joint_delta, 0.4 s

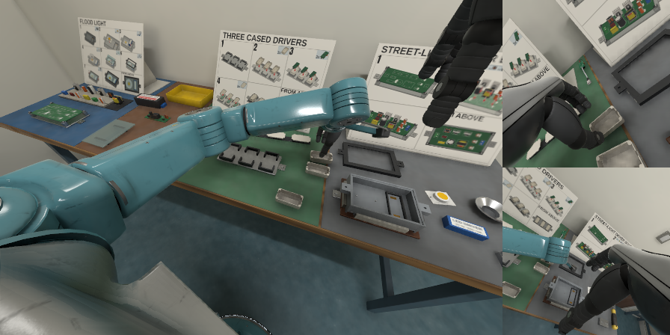R joints 150 16 -84 100 -81 96 -96, 455 -12 333, 0 0 -100, 100 0 0, 96, tips 15 -12 123, 21 106 124, 4 106 125. L joints 89 16 -68 85 33 -98 75, 660 91 59, 3 2 -100, -94 -34 -4, 48, tips 15 -15 124, 21 -78 126, 4 -79 126. Torso joints 161. Base. Camera 202 43 410, 56 37 -74, 56 -83 0

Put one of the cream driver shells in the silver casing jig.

L492497496493491512504501t500501500i500500500m500500500
